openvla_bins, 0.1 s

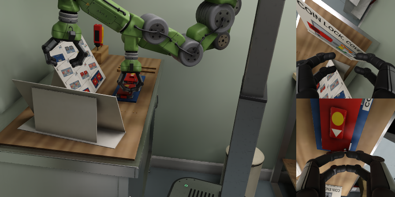R -81 -29 1434, -4 98 21, 99 2 11, 3, tips 18 -10 131, 18 9 131, -18 6 129, -18 -6 129. L -286 -111 1075, -19 91 36, -90 -2 -43, 45, tips 18 31 131, 18 -30 131, -18 -30 131, -18 29 130. Base. Camera 621, 6 -91 -41

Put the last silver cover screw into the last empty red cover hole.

128 129 129 128 128 128 0 128 128 128 128 128 128 128 128 128 128 128 128 128 128 128 128 128 128 90 128 128 128 128 128 128 128 128 128 128 128 128 128 128 128
